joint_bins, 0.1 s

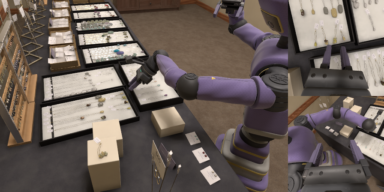R joints 90 51 -20 115 -49 84 0, 272 -86 376, 4 90 -44, 99 -8 -8, 68. L joints 93 22 -90 72 -135 82 85, 553 131 86, 55 33 -76, 51 -86 -1, 22. Torso joints 243. Camera 216 745 614, 31 -70 -64, -90 -44 4

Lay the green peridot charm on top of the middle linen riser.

128 128 128 128 128 128 128 255 127 128 128 125 127 126 127 83 128
